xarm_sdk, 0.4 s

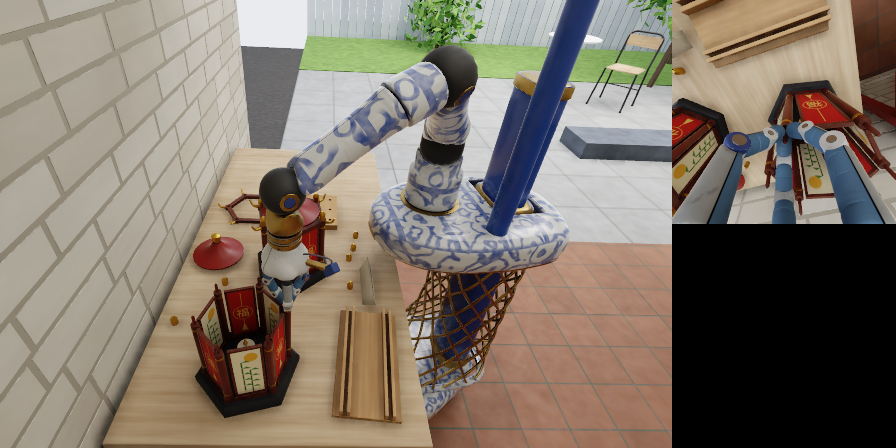R 470 304 193, 1 -1 -100, 87 49 0, 2, tips 0 -7 146, 11 6 147, -7 4 147. Base. Camera 485 822 765, -16 -79 -60, -99 17 4
arm.set_servo_cartesian([470.4, 303.9, 193.3, -179.9, 0.9, 119.6])
arm.set_gripper_position(13)
arm.move_thumb(0.0, -7.2, 146.3)
arm.move_index(10.6, 5.7, 147.1)
arm.move_middle(-6.9, 4.1, 146.8)
base.move(0.0, 0.0, 0.0)

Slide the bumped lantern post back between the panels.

arm.set_servo_cartesian([473.5, 315.4, 193.3, -179.8, 0.9, 119.6])
arm.set_gripper_position(2)
arm.move_thumb(0.0, -2.2, 144.3)
arm.move_index(0.5, 0.7, 142.1)
arm.move_middle(0.3, 0.1, 142.6)
base.move(0.2, 0.1, 0.0)
